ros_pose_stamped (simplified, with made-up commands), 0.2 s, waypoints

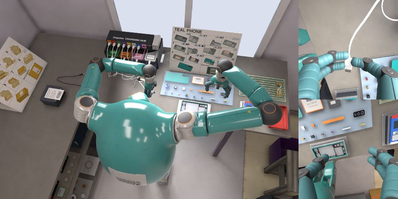R 329 -371 194, -1 0 -100, -19 -98 0, 85, tips 0 -51 146, 12 50 147, -12 50 147. L 337 18 75, 1 5 -100, 97 -23 -1, 7, tips 0 14 128, 12 -7 131, -12 -13 131. Base. Camera -357 -240 1348, 44 18 -88, 21 -97 -9
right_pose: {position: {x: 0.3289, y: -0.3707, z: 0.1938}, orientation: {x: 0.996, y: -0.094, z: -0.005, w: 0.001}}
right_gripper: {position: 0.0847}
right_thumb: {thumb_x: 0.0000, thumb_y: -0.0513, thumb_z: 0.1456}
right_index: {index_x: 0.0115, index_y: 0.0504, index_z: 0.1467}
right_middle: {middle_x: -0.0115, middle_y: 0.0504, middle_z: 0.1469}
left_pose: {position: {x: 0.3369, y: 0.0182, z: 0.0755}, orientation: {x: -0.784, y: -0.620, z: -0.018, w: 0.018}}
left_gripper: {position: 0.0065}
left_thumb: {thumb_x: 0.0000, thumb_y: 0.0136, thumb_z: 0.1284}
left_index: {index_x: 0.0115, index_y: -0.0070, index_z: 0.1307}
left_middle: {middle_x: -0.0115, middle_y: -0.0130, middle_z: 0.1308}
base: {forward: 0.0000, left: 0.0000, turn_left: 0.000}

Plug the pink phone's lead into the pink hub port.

right_pose: {position: {x: 0.3288, y: -0.3706, z: 0.1936}, orientation: {x: 0.996, y: -0.094, z: -0.005, w: 0.000}}
right_gripper: {position: 0.0839}
right_thumb: {thumb_x: 0.0000, thumb_y: -0.0512, thumb_z: 0.1450}
right_index: {index_x: 0.0115, index_y: 0.0501, index_z: 0.1468}
right_middle: {middle_x: -0.0115, middle_y: 0.0501, middle_z: 0.1470}
left_pose: {position: {x: 0.3152, y: -0.0029, z: 0.0385}, orientation: {x: -0.861, y: -0.508, z: -0.020, w: 0.016}}
left_gripper: {position: 0.0000}
left_thumb: {thumb_x: 0.0000, thumb_y: 0.0021, thumb_z: 0.1221}
left_index: {index_x: 0.0115, index_y: 0.0030, index_z: 0.1250}
left_middle: {middle_x: -0.0115, middle_y: -0.0028, middle_z: 0.1255}
base: {forward: 0.0001, left: 0.0000, turn_left: 0.000}
